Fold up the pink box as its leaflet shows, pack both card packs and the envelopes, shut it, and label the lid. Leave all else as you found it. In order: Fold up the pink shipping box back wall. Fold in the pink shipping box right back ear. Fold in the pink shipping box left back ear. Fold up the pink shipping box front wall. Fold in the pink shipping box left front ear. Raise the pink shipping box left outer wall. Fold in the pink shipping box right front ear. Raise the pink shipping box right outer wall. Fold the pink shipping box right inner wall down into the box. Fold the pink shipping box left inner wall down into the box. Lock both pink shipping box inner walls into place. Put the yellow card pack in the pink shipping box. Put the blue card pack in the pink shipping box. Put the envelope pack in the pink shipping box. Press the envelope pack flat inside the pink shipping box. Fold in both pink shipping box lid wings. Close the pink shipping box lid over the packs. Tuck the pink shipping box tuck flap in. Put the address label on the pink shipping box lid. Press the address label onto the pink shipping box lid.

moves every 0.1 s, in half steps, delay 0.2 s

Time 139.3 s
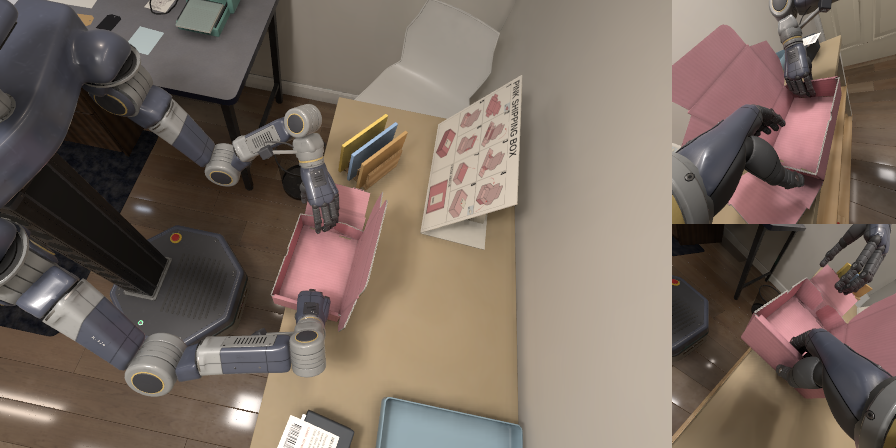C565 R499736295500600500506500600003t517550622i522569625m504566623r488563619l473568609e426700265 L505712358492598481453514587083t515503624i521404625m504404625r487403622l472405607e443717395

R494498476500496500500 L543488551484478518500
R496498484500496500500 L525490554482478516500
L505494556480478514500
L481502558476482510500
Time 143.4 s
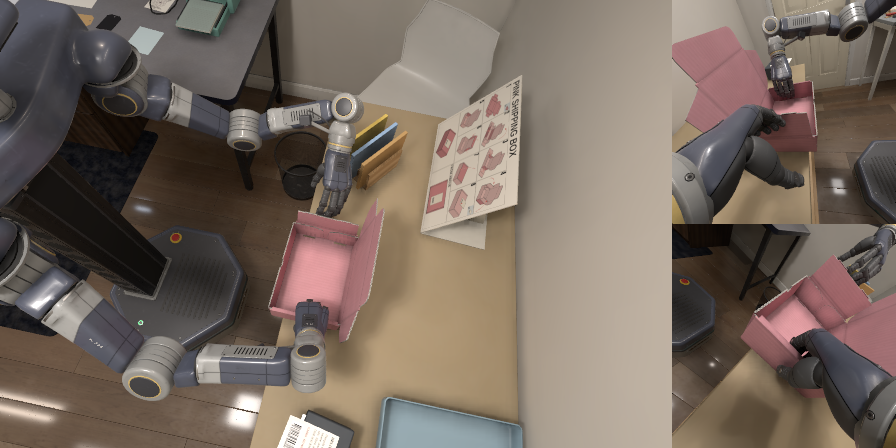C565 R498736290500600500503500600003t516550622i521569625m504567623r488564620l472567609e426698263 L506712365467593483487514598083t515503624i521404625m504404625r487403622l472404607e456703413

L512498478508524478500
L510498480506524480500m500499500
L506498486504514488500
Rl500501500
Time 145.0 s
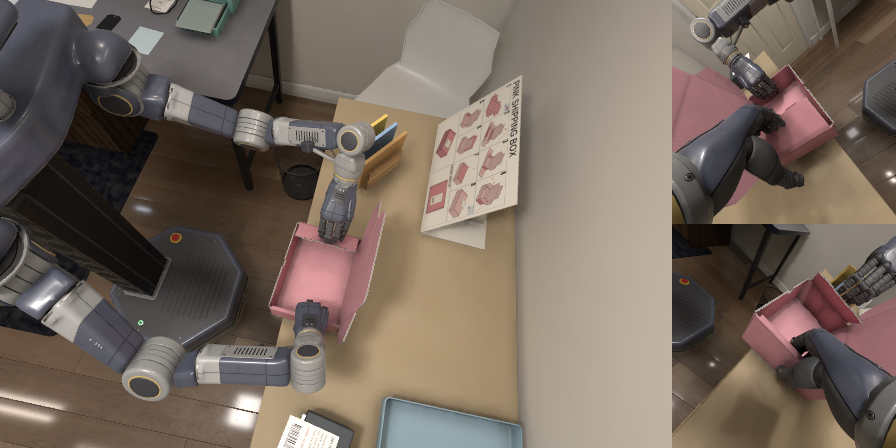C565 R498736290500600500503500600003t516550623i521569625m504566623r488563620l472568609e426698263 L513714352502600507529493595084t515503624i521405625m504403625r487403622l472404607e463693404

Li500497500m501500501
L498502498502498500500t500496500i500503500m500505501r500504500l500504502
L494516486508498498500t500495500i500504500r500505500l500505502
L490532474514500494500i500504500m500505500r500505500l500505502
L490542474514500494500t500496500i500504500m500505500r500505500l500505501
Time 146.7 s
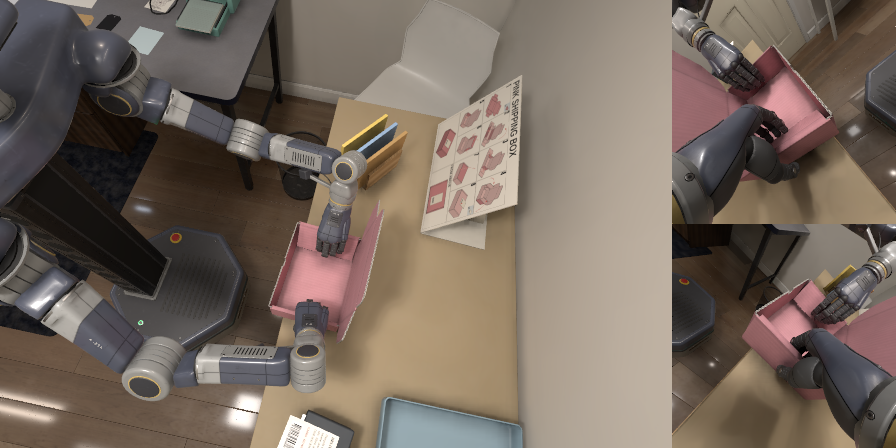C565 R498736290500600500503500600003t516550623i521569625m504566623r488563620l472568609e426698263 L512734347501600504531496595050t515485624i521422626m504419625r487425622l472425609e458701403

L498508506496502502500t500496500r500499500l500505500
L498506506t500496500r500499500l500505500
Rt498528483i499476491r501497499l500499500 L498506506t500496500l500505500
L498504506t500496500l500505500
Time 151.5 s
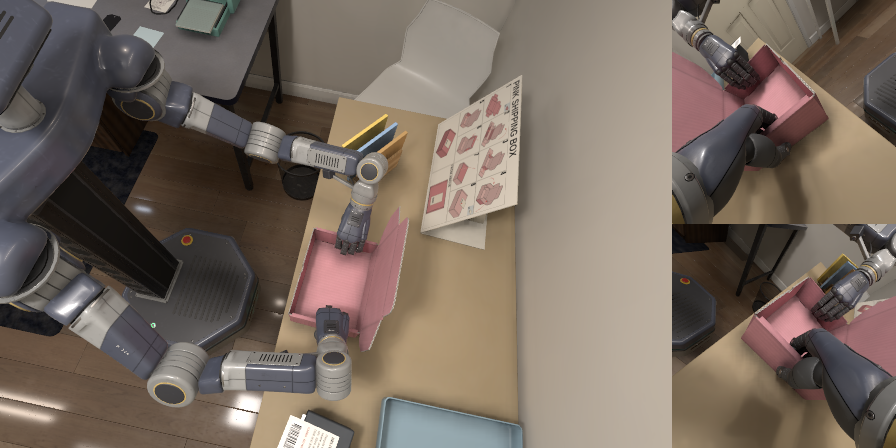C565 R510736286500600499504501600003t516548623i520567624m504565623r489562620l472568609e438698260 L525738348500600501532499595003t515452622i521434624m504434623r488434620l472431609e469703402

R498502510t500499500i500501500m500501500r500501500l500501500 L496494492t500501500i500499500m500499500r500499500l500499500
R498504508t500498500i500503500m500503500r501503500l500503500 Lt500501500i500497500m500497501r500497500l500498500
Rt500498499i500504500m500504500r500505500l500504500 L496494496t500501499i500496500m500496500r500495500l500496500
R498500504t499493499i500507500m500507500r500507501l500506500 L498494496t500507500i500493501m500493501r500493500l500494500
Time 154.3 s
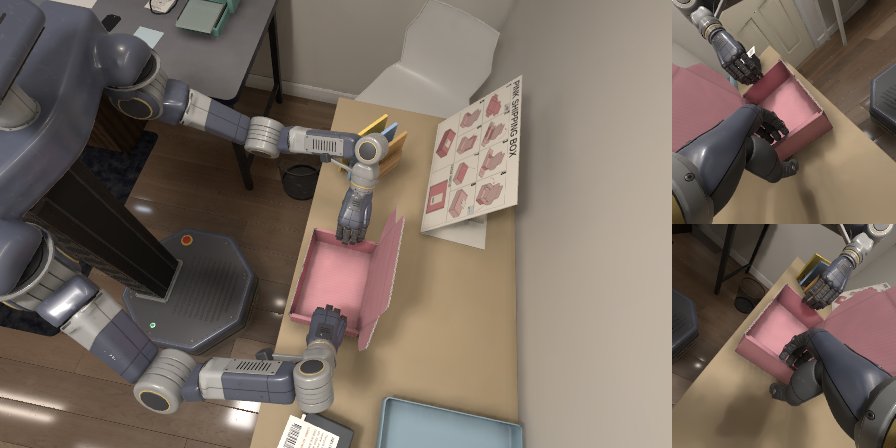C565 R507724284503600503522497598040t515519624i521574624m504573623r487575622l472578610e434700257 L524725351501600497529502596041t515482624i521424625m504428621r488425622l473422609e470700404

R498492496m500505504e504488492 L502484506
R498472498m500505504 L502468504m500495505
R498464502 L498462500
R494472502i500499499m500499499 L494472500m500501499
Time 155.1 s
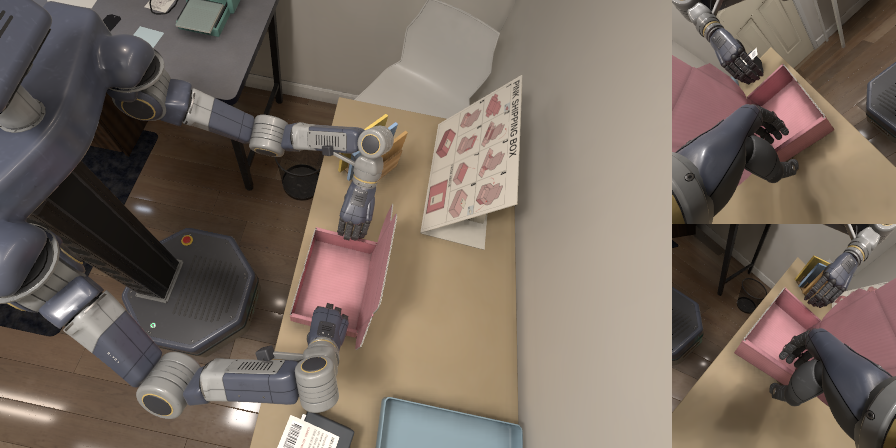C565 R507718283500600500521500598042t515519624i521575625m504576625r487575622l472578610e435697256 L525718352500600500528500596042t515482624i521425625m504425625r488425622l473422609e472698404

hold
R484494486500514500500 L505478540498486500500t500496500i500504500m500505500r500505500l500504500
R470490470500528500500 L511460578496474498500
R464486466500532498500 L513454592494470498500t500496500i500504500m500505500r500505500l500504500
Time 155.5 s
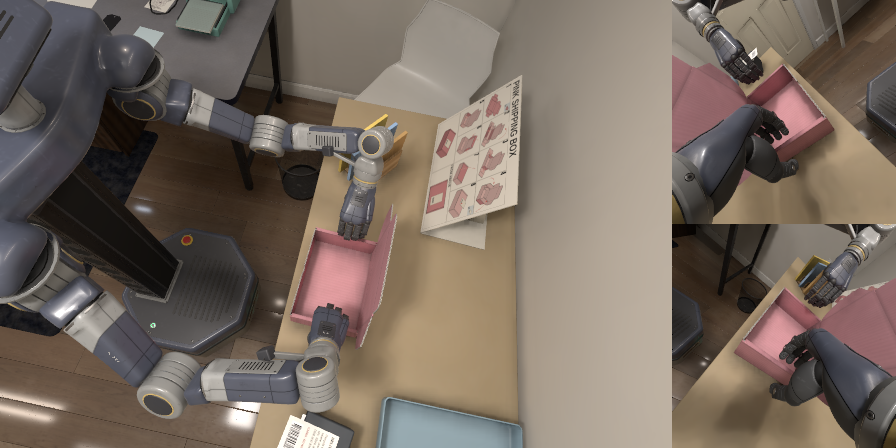C565 R506718282500600500525500597042t515519624i521575625m504576625r487575622l472578610e434698255 L526717355500600500524500597040t515481624i521426625m504426625r488426622l473423609e472698406

R464486468500532500500 L513454590494468498500t500496500i500504500m500504500r500504500l500504500
R466488466500532500500 L513454590496468498500i500504500l500504500
R468488466500532500500 L513456590496470498500t500501500i500499500m499500500e497490548
R468488466500532500500 L515458592494470498500t500491498i500504499m500502499e493484558
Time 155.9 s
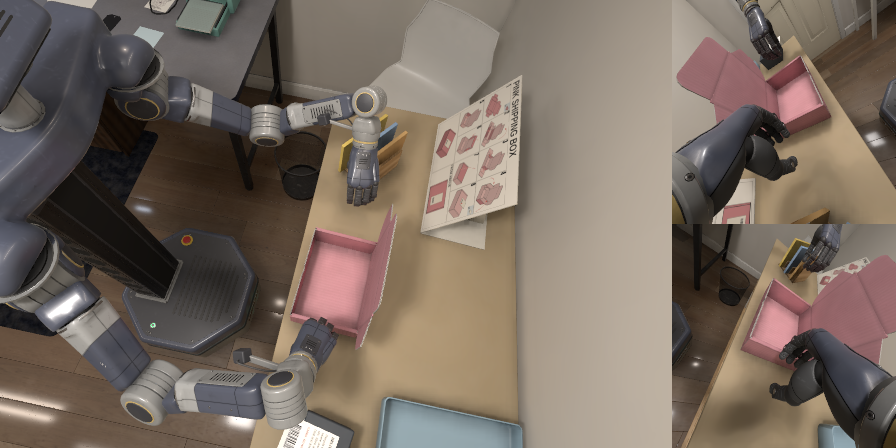C565 R499715274501600500548500588042t515519624i521575625m504576625r487575622l472578610e424704252 L529707375502600496501504600029t515476624i521431625m504432625r488432622l473429609e470699415

R466488466500532500500 L515464594494468500500t500498500i500501500m500501500e489484560
R466488466500532500500 L515474596496466500500t500492499i500504500m500502500e487488552
R466488464500532502500 L513484596496466498500t501484496i500509498m500505499
R466488464500530502500 L513492596494466498500t500502501i500499501m500499501
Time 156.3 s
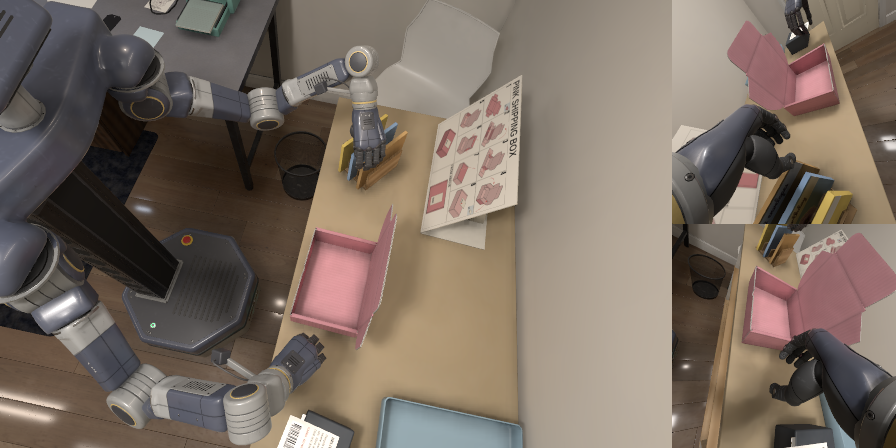C565 R492713267501600500569499573042t515519624i521575625m504576625r487575622l472578610e416709251 L533699395504600492476509597023t515471624i521433625m504433625r488432622l473430609e467696428

R468490468500528500500 L515498598494466498500i500496501m500498501
R480492480500518500500 L515500598496466498500
L513500590496470498500m500499500
L509500556498482498500t500502500
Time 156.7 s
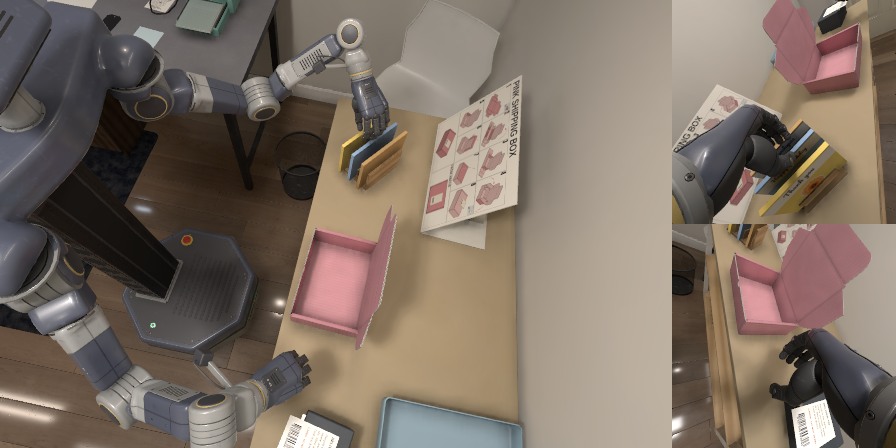C565 R486711260500600500582500558042t515519624i521575625m504576625r487575622l472578610e411712251 L536698417508599489452513587024t515472624i521433625m504433626r488432622l473430609e463696435

hold
hold
hold
L496498498500500500500
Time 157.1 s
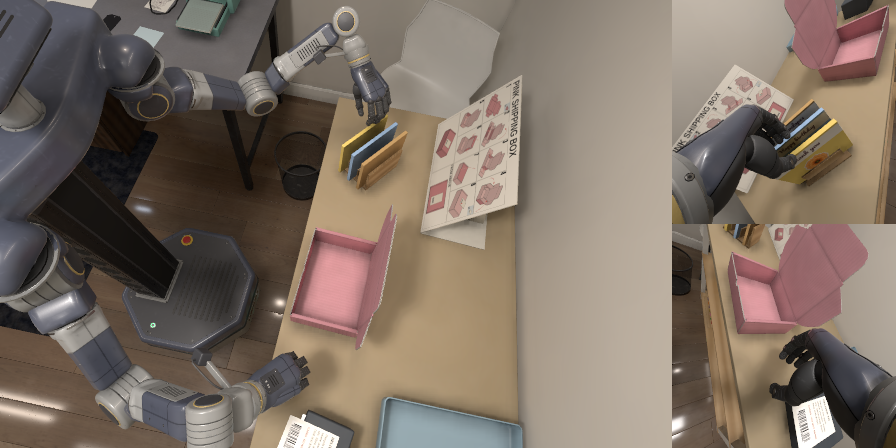C565 R486711260500600500582500558042t515519624i521575625m504576625r487575622l472578610e411711251 L538698424510599489445514583026t515474624i521433625m504433625r488432622l473430609e462696438

hold
L500514498
L502538494
L502550492
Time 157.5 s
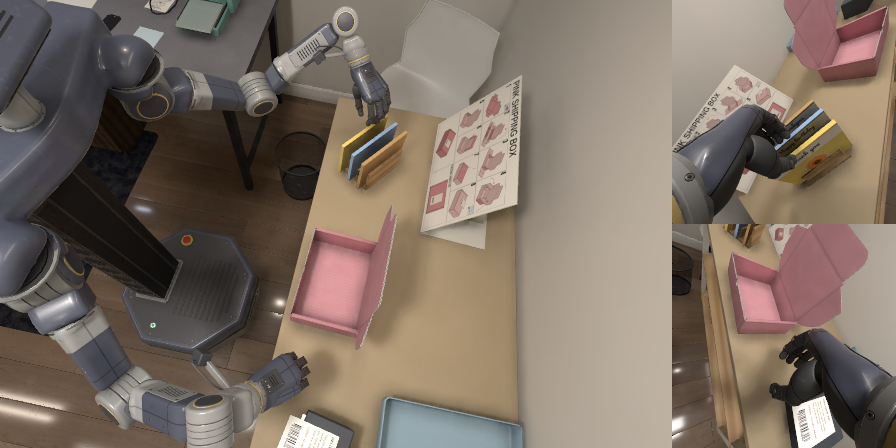C565 R486711260500600500581500558042t515519624i521575625m504576625r487575622l472578610e411711251 L538699424510599489445514582026t515474624i521433625m504433625r488432622l473430609e462697437

L502546496
L500540498
L498538498
L498528500
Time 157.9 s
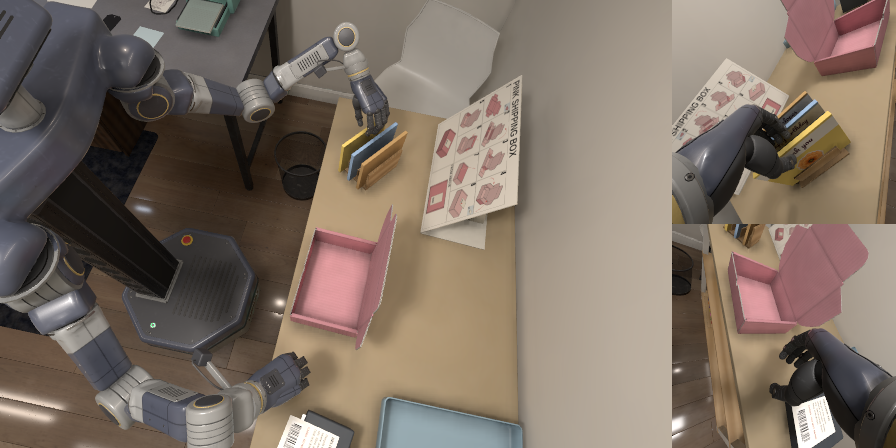C565 R486711260500600500581500558042t515519624i521575625m504576625r487575622l472578610e411711251 L538710423509599489445514583026t515474624i521433625m504433625r488432622l473430609e459702435

L498512500
hold
Lm500499500
hold
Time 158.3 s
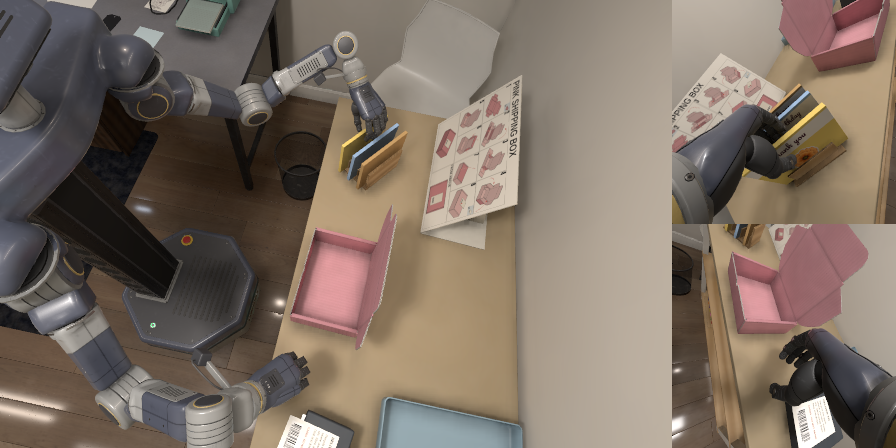C565 R486711260500600500581500558042t515519624i521575625m504576625r487575622l472578610e411711251 L538713423510599489445514583026t515474624i521433625m504434625r488432622l473430609e458703435

hold
L500498498502500502500t500496500i500505500m500503500r500504500l500504500
L502498496504500504500t500495500m500504500r500505500l500505500
L502500496506500504500t500495500i500506500m500504500r500505500l500505500
L500500496506500506500t500496500i500506500m500504500r500505500l500505500
L500500496506500506500t500496500i500506500m500504501r500505500l500505500
L502498496506500504500t500496500i500506500m500504501r500505500l500506500
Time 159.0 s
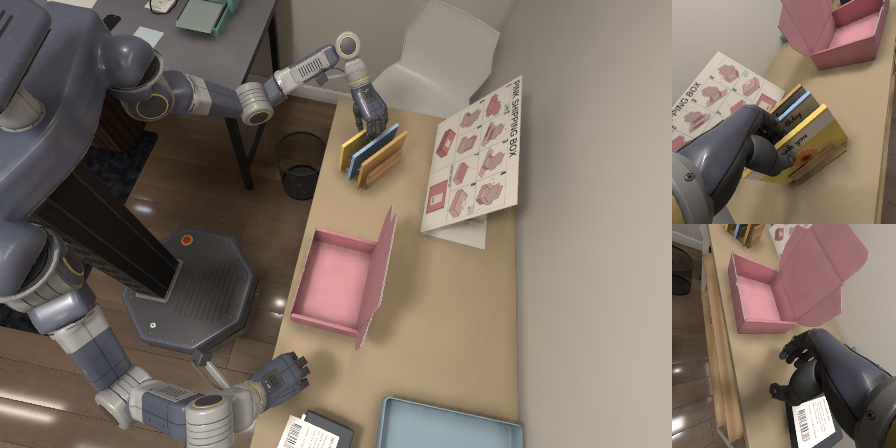C565 R486711260500600500581500558042t515519624i521575625m504576625r487575622l472578610e411711251 L539713422507599492445510583015t515469624i521438626m504439625r488438622l472435609e459702435

L500498496504500502500t500496500i500506500m500504500r500505500l500506500
Lt499500500i500501500m500505500r500505500l500506500
L498500500i500500499m500505500r500505500l500505500
Lt500494498i500505498m500500499r500507500l500506500
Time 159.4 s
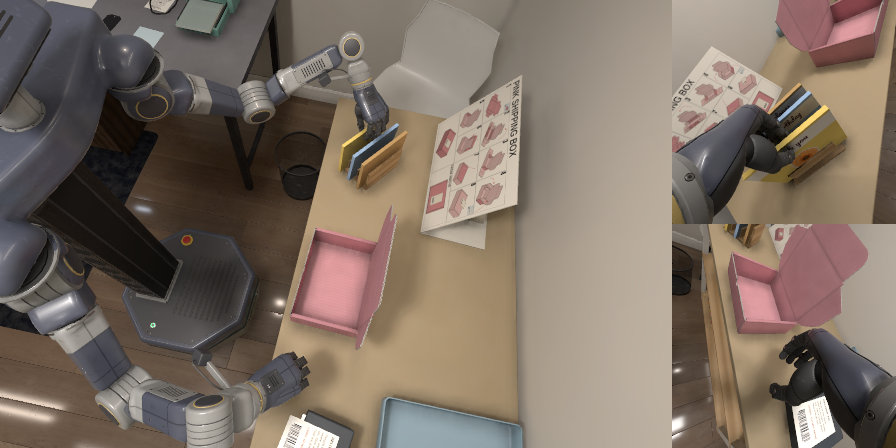C565 R486711260500600500581500558042t515519624i521575625m504576625r487575622l472578610e411711251 L539713422504600495445506583008t515467625i521444627m504445625r488444622l472443609e460701434

Lt501485495i499510497m500501498r500505500
Lt502478492i499513496m500503497r500503499
L498494500t502476491i499514495m500505498r501504498
L498476500r501505498
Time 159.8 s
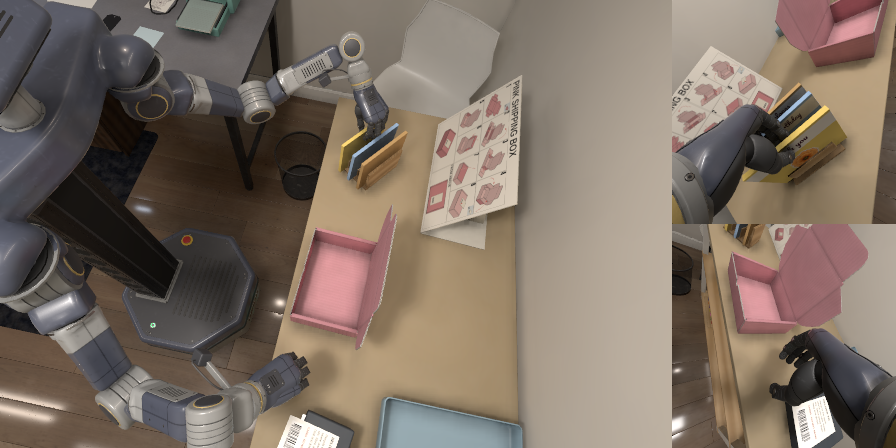C565 R486711260500600500581500558042t515519624i521575625m504576625r487575622l472578610e411711251 L539713422504600495445506583006t515466624i521445626m504446625r487449623l472449610e460701434

L496450500r501504498
L496430500498500498500
L490422498m501503498
L460438481494500494500e494502508
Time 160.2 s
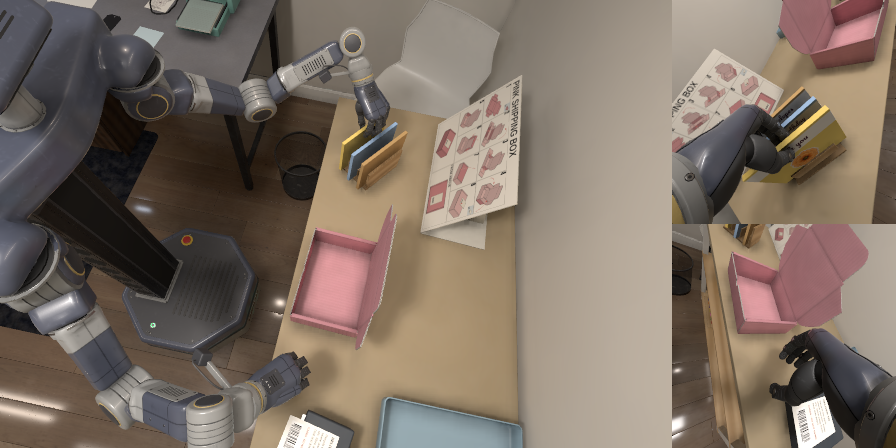C565 R486711260500600500581500558042t515519624i521575625m504576625r487575622l472578610e411711251 L539707422504600495445506583005t515466624i522445626m504447625r488449622l472450610e463697435

L430460463492500492500e468540502
L413472455490500492500e454548511
L411470451490500492500e448538525
Re496496494 L415474447490498492500e444530531
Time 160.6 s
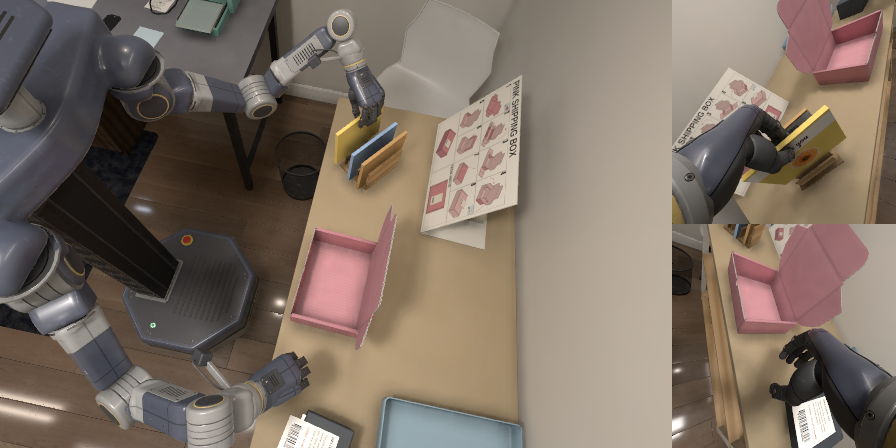C565 R486711260500600500581500558042t515519624i521575625m504576625r487575622l472578610e411711251 L529695416509599491445513583005t516465624i522445626m505446624r488449622l472450610e458702437

L421478439488496492500e446526525
L431484427488492492500e458532503
L445490415490488492500e474538478
L457496407490486490500e484538464
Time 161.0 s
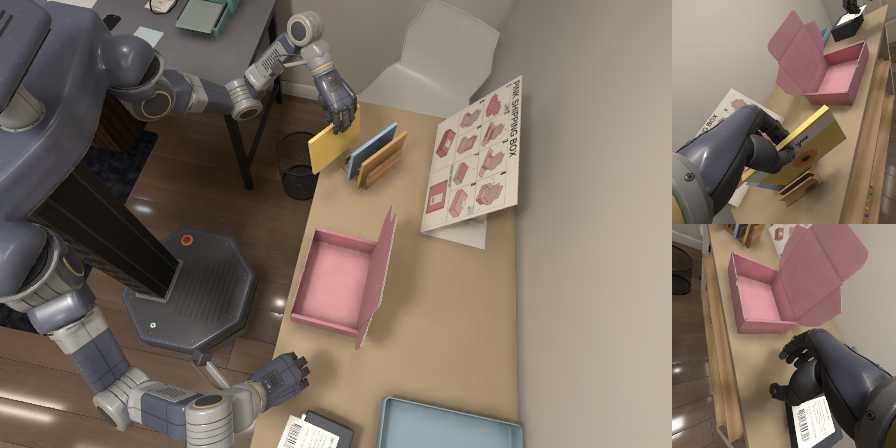C565 R486711260500600500582500558042t515519624i521575625m504576625r487575622l472578610e411711250 L512690404516597484444523580005t516465624i522445626m505446624r488449622l472450610e447708441

L463498404490484490500e487536460
L467500404492482492500e493532458
L471502404492480490500e495526456
L481506402490480488500e493530448
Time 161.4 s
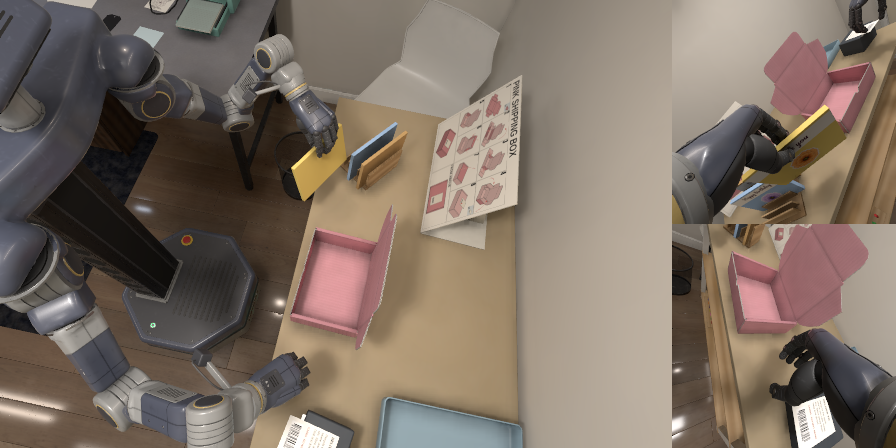C565 R486711260500600500581500558042t515519624i521575625m504576625r487575622l472578610e411711250 L503689383525595480437532571005t516465624i522445626m505446624r488449622l472450610e444716433

L493508402490482484500e489532438
L505512402490482482500t501478492i498515494m500503499
L513514404490480480500
L517514406490480478500
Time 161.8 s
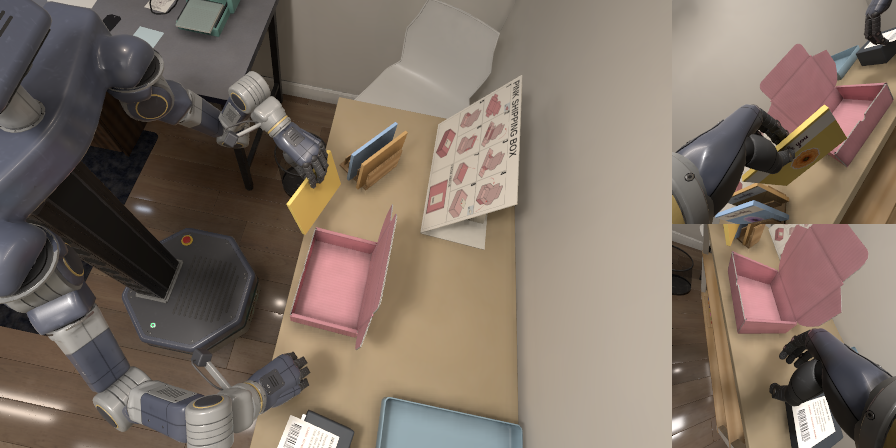C565 R486711260500600500581500558042t515519624i521575625m504576625r487575622l472578610e411711250 L501691361537590478432543559005t516465624i522445626m505446624r488449622l472450610e442722420

L519514406492480478500
L519516406492480478500
L519516404492480478500
L519516404490480478500e519496454
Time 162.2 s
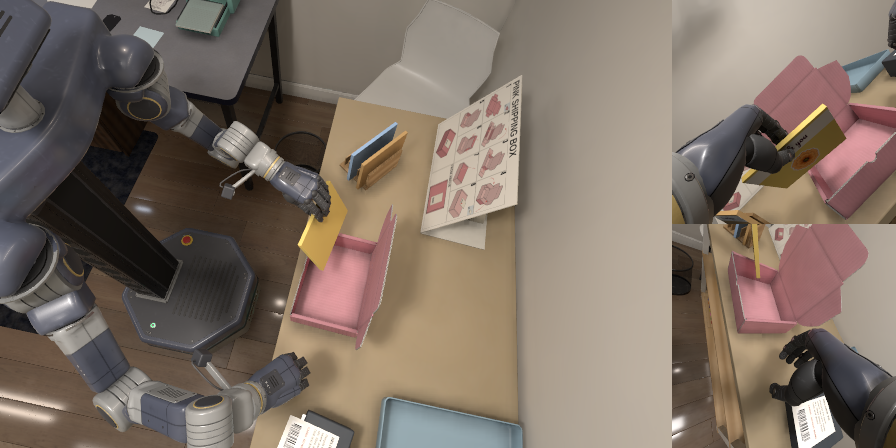C565 R486711260500600500581500558042t515519624i521575625m504576625r487575622l472578610e411711250 L506694340554582478431557545005t516465624i520444626m505446625r488450622l472450610e440726409

L517516412490482480500e525490456
L511508448494488486500
L504500484
hold
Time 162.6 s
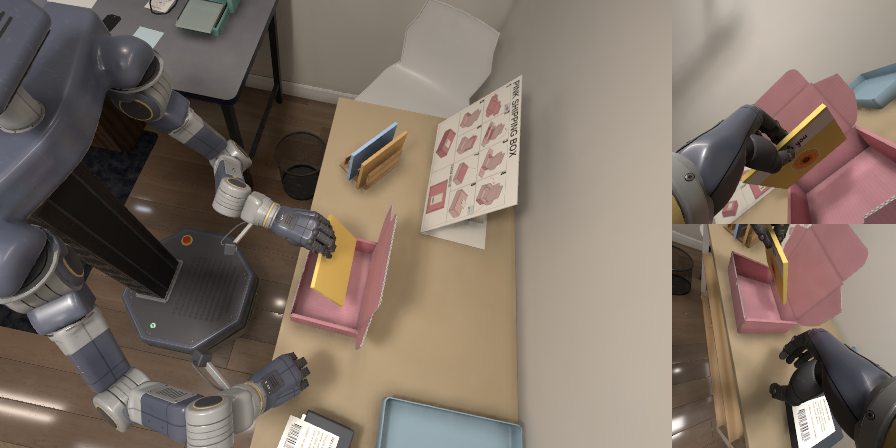C565 R486711260500600500581500558042t515519624i521575625m504576625r487575622l472578610e411711250 L510697319567572481435569532005t516465624i520444626m505446625r488450622l472450610e444725400

hold
hold
hold
L498498504
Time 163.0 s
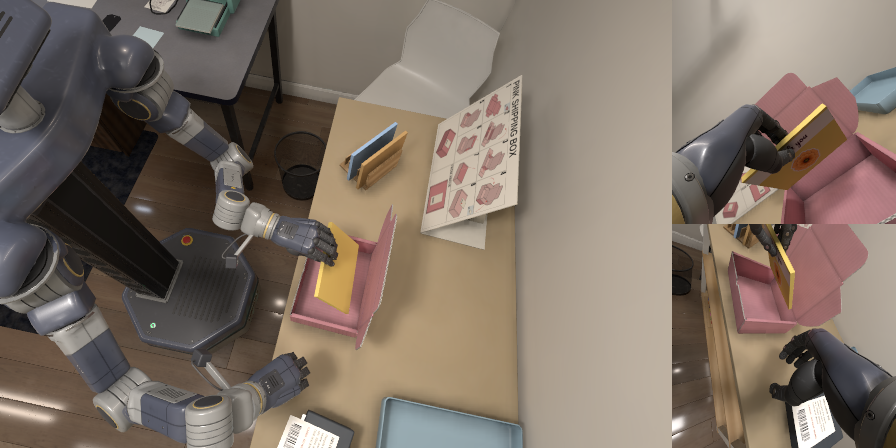C565 R486711260500600500581500558042t515519624i521575625m504576625r487575622l472578610e411711250 L511697319568571482436570531005t516465624i520444626m505446625r488450622l472450610e444724400

L498498506
hold
hold
L500498502
Lt500479492i500517493
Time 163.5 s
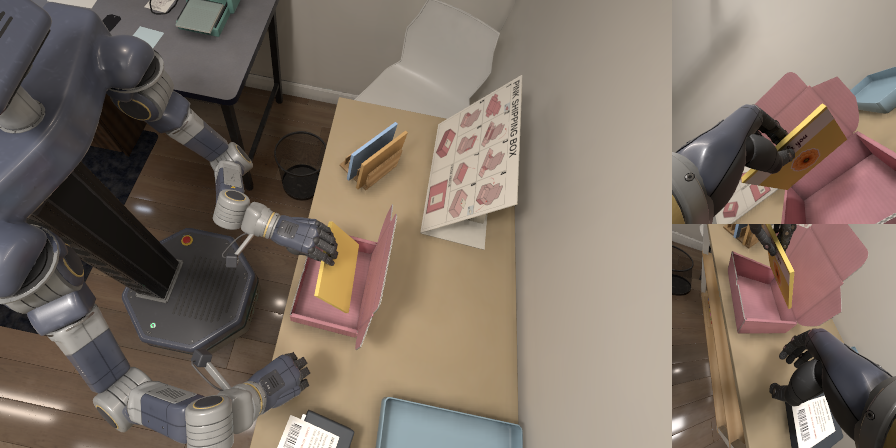C565 R486711260500600500581500558042t515519624i521575625m504576625r487575622l472578610e411711250 L511697319568571482436570531005t516465624i520444626m505446625r488450622l472450610e444725400

L502516502500502494500
L504550502498506484500
L506572502498510480500
L504574500498510480500
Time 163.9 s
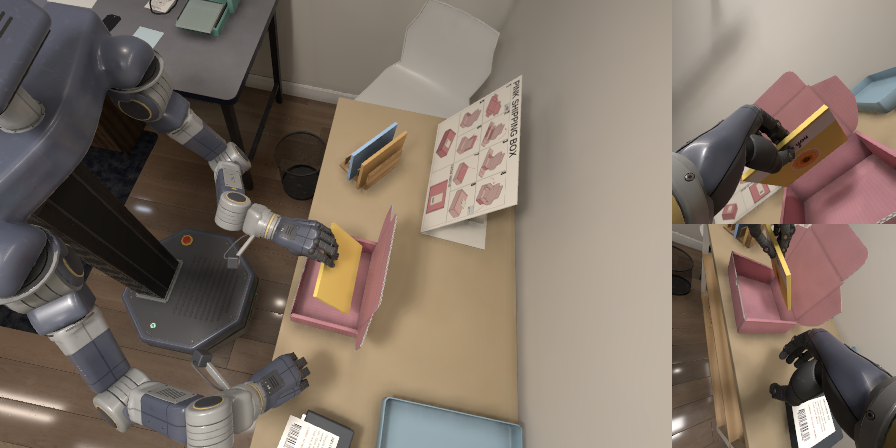C565 R486711260500600500581500558042t515519624i521575625m504576625r487575622l472578610e411711250 L512702319572567480440574532005t516465624i523445626m505446625r488449622l472449610e438727403

L502566500498506484500
L500556500498504490500
L502546502498502492500i497515493m500502499r501505497l501501499
L502542502498500492500
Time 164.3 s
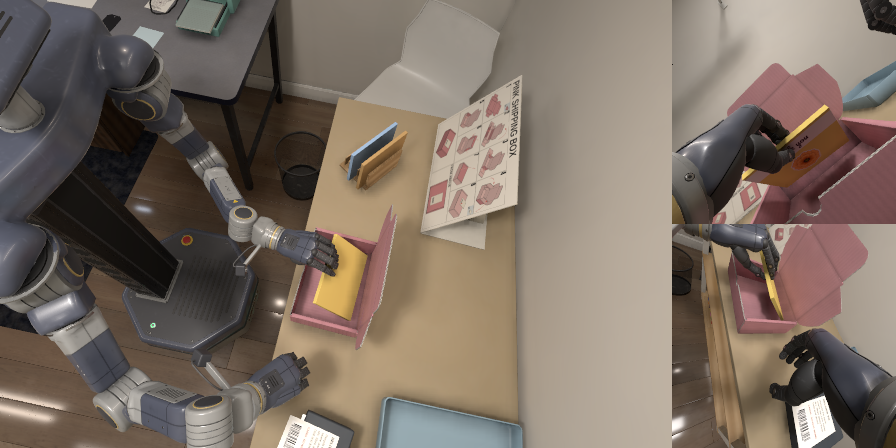C565 R486711260500600500581500558042t515519624i521575625m504576625r487575622l472578610e411711250 L513717318578558475451580534005t516465624i523445626m505446625r488449622l472449610e422732405

L500532500
L498514502i500517493r500503498
hold
hold
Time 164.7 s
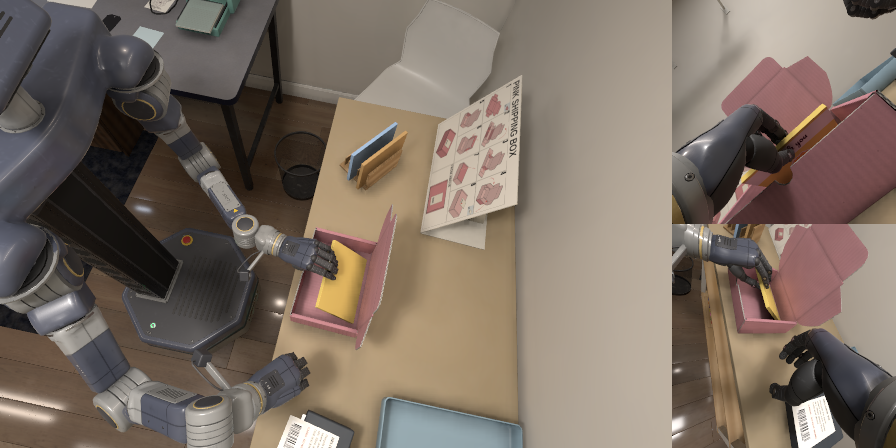C565 R486711260500600500581500558042t515519624i521575625m504576625r487575622l472578610e411711250 L513724318579555475453582533005t516465624i521445626m505446625r488450621l473450609e418733405

Li496515494
hold
L498498502498500502500t499483495i497511496m500501500r501502499
L498500502498496510500t500495499i501504499r500501500
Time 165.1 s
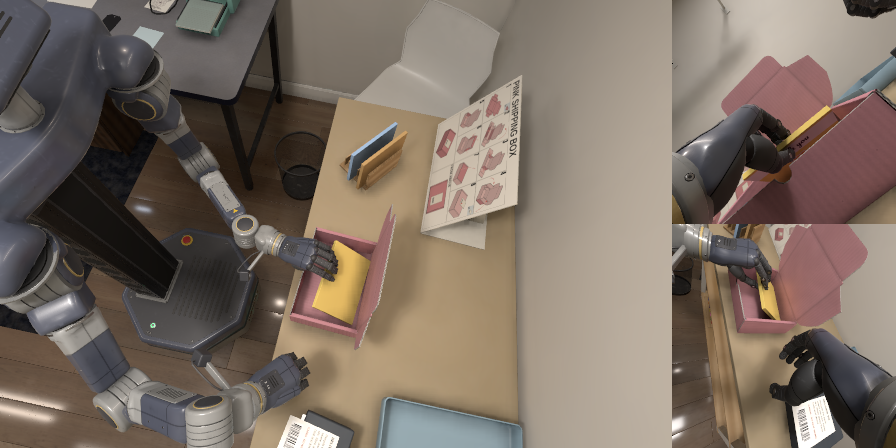C565 R486711260500600500581500558042t515519624i521575625m504576625r487575622l472578610e411711250 L513724319579555475453582533005t516465624i522445626m505446625r487449621l473450609e418733405

L496502502498494520500t500501500i502500500m500499500r500499500l500499500
L496504502498494526500t500502500i501498500m500498500r500498500l500497500
L496506502496494528500t500503499i501497499m500496499r500496500l500496500
L496504502496492528500t500503499i501496499m500495500r500495500l500495500
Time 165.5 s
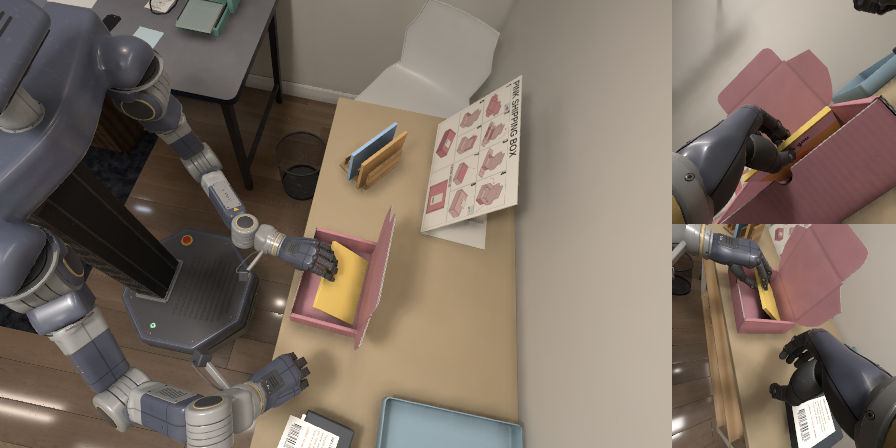C565 R486711260500600500581500558042t515519624i521575625m504576625r487575622l472578610e411711250 L513725319572565477442576530009t516469625i524444626m505445625r488448621l473449609e422732405

L496504502498494528500t500510499i500487499m500487500r500486500l499483501
L496508502504496528500t499517499i499483500m500485501r500483500l499479501
L498510502508498528500t499516499i498486500m500486500l500486501e550484495
L500510502510500528500t499511499i498493500r500490500l500490499
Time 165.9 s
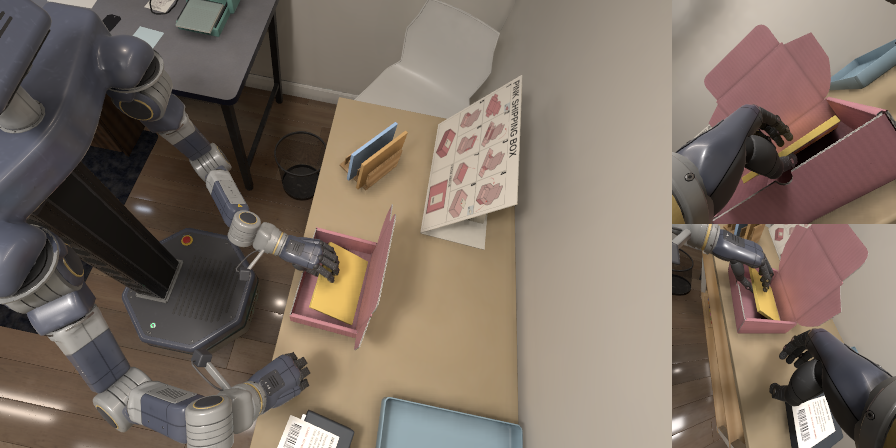C565 R486711260500600500581500558042t515519624i521575625m504576625r487575622l472578610e411711250 L512727319558579479426561527032t516480624i524432625m504432625r487434621l472432610e429730403

L500512502510500528500i498498500
L498514500510500530500t499501500
L498514500510500530500t499499500
L498516500510500530500t500498500
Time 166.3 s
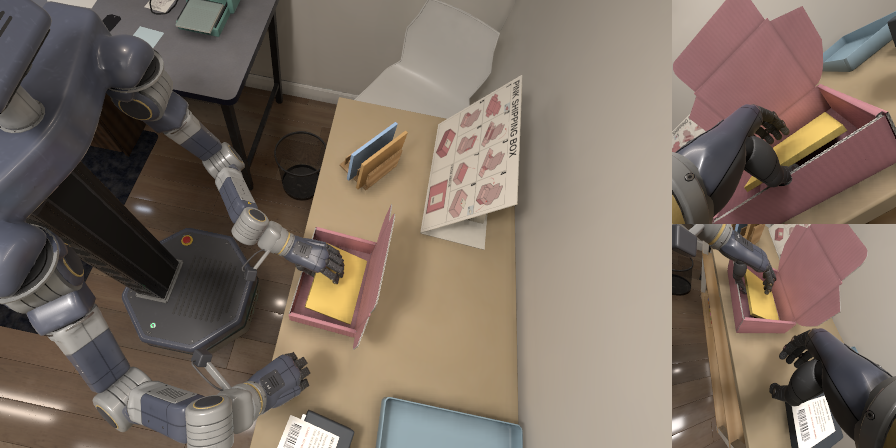C565 R486711260500600500581500558042t515519624i521575625m504576625r487575622l472578610e411711250 L511731319539591486414542530049t515489623i521425625m504425625r487425621l472423609e440726401

L498520500512500532500t500497500
L498520500512500534500t500497501
L498518500510500532500t500497501
L496512502506500520500t501494501i500502500r500502500l500502500
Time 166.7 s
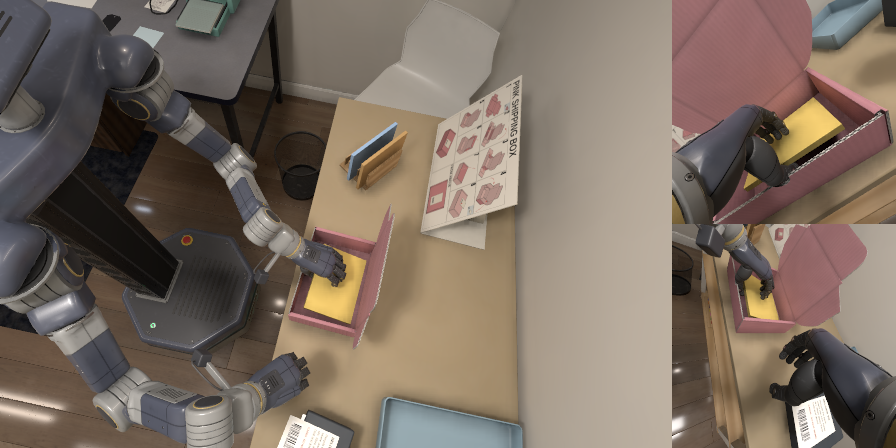C565 R486711260500600500581500558042t515519624i521575625m504576625r487575622l472578610e411711250 L510735319516599495407516533049t514488624i521424625m504424625r487425621l472422609e449721397

Lt502481498i499509499m500504500r500500501l501500500
Lt503470493i499515497m500508499r500499500
Lt500501500i500497500m500499500r500499500l500499500
L500492502t499505502i501499501m500502501r500505500l500505500
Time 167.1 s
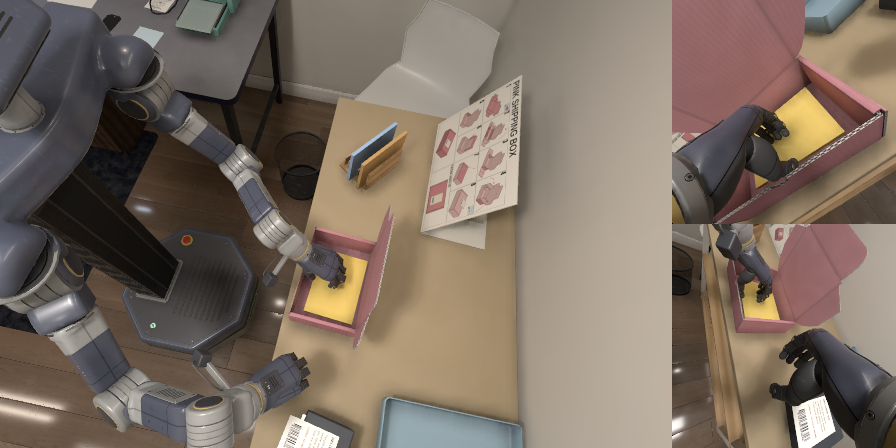C565 R486711260500600500581500558042t515519624i521575625m504576625r487575622l472578610e411711250 L509737319507600498406507534023t516469622i520433624m504428625r487425622l473423609e451720395

L500456502t499507502m500500501r500508500l500508500
L500416504t501486497i500509498m500505499
L504400516500504500500t499500500i499500500m500501500e546462493
L510406534500506500500t501489497i499506499m500504499
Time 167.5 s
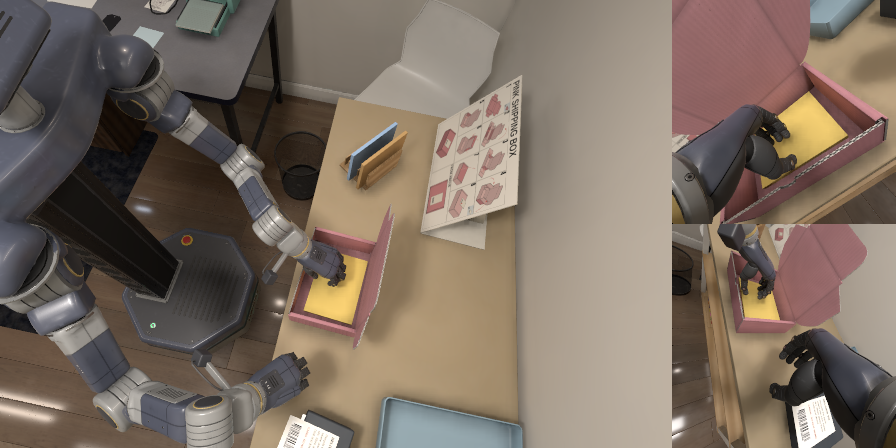C565 R486711260500600500581500558042t515519624i521575625m504576625r487575622l472578610e411711250 L510728319507600497406507533023t516470623i521434625m504430625r487431622l473430609e455717393

L519426560500510500500t499507502i500497501m500502501
L525448580500514500500t500497500i500502500m500501500
L531462592498516498500t499508502i500496501
L533468594498518498500
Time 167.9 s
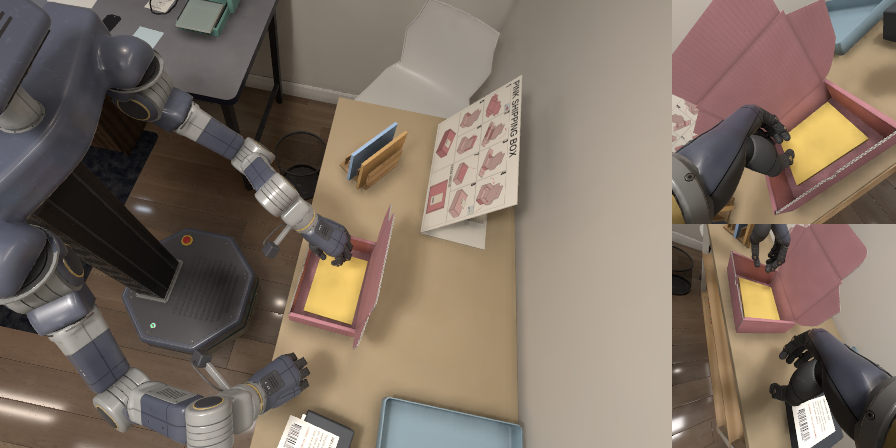C565 R486711260500600500581500558042t515519624i521575625m504576625r487575622l472578610e411711250 L514711331507600497409508540020t515468623i521435625m504433625r487432622l473430609e461712398

L531472596500518498500
L531470596500518498500e503492554
L531470594500518498500e505486552
L533470594500518498500
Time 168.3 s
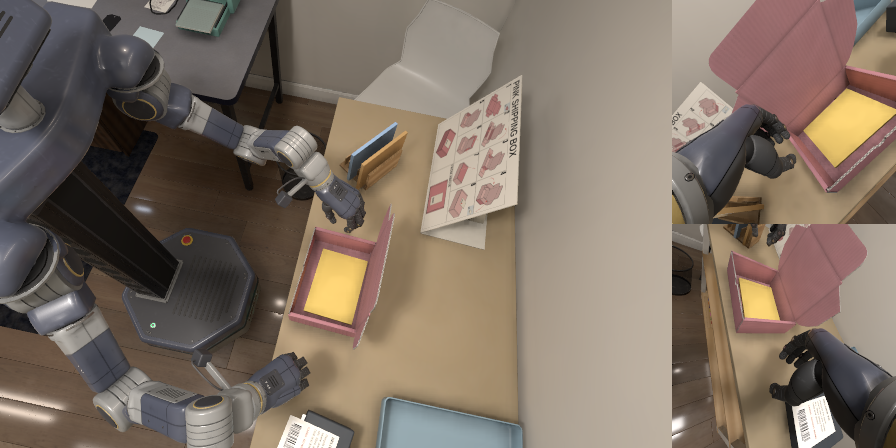C565 R486711260500600500581500558042t515519624i521575625m504576625r487575622l472578610e411711250 L521705351508600495415510552026t515473624i521432625m504432625r487432622l473430609e461712410

L533474596498518498500
L533478596498516498500
L531484596500516498500
L531490598500518498500
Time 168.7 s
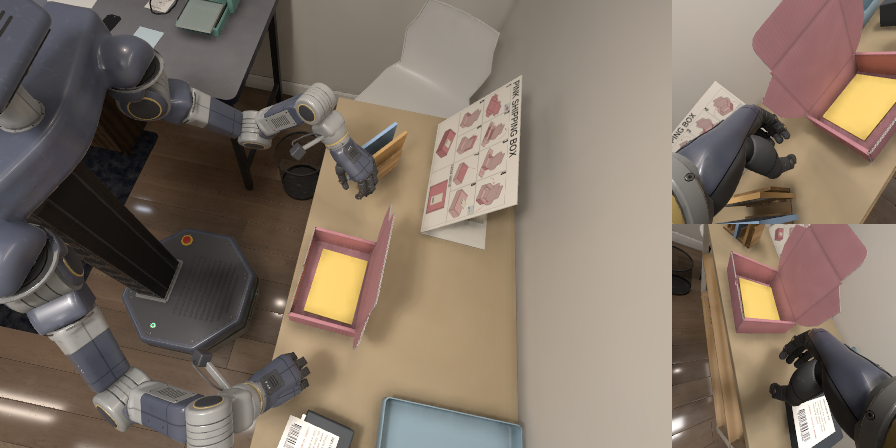C565 R486711260500600500581500558042t515519624i521575625m504576625r487575622l472578610e411711250 L529699372509599493423511563026t515473624i521432625m504432625r487432622l473430609e461708420

L533496598500518498500
L533500598500518498500
L533500598500518498500
L533498598498518498500
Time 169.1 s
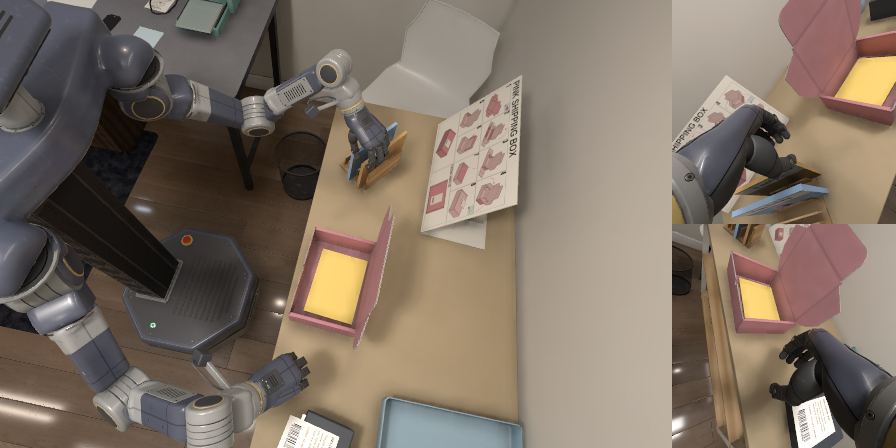C565 R486711260500600500581500558042t515519624i521575625m504576625r487575622l472578610e411711250 L536698393509599492433512573026t515473624i521432625m504432625r487432622l473430609e462703428

L533498598500518496500
L529500590500518496500
L517500554
L504498518
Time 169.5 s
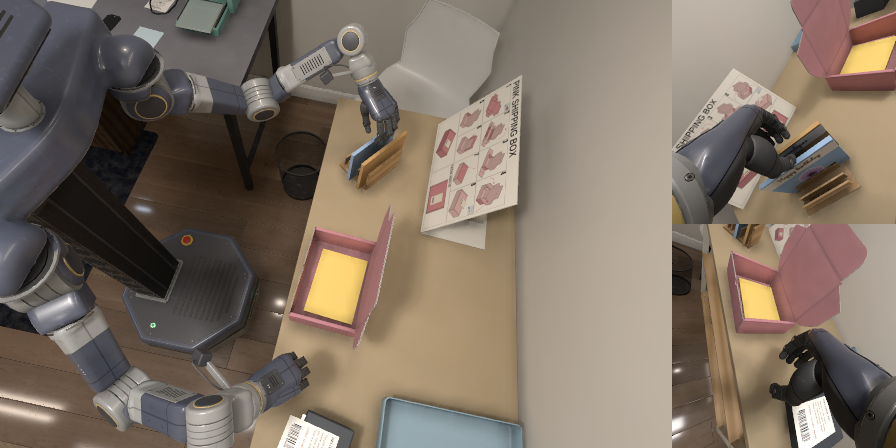C565 R486711260500600500581500558042t515519624i521575625m504576625r487575622l472578610e411711250 L544698414509599489444514582026t515473624i521432625m504432625r487432622l473430609e465694435

hold
hold
hold
hold
